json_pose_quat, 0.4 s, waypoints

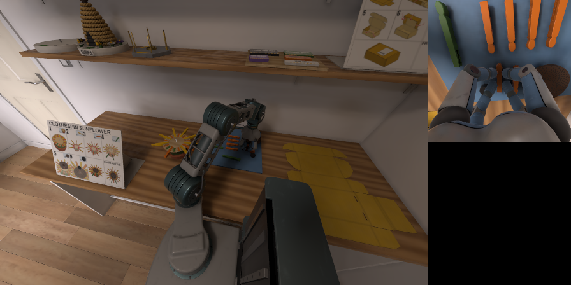R -116 -562 43, 0 0 -100, -78 -63 0, 22, tips 0 -20 158, 20 0 158, 0 20 158, -21 0 158. Base. Head -78 44. Camera -43 82 675, 15 -70 -69, -98 -21 0
{"arm": {"position": [-0.116, -0.562, 0.043], "rotation": [0.001, -0.903, 0.430, -0.001], "gripper": 0.022, "thumb": [0.000, -0.020, 0.158], "index": [0.020, 0.000, 0.158], "middle": [0.000, 0.020, 0.158], "ring": [-0.021, 0.000, 0.158]}, "base": [0.000, 0.000, 0.000], "head": [-1.361, 0.767]}

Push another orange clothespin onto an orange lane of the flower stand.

{"arm": {"position": [-0.116, -0.563, 0.037], "rotation": [0.001, -0.902, 0.431, -0.001], "gripper": 0.007, "thumb": [0.000, -0.012, 0.158], "index": [0.012, 0.000, 0.158], "middle": [0.000, 0.013, 0.158], "ring": [-0.013, 0.000, 0.158]}, "head": [-1.360, 0.767]}
